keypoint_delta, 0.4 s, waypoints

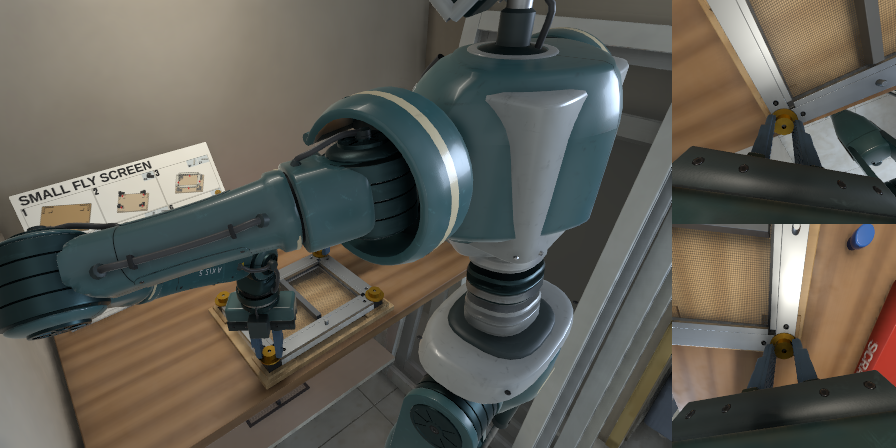R -62 600 832, 0 100 0, -83 0 56, 24. L -144 601 524, 0 100 0, 100 0 -1, 24. Base. Camera 1479, -2 54 84, 100 4 0

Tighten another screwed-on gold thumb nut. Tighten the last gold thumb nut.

R500500500509500494491500506 L500499500511500500489500500 B499500500
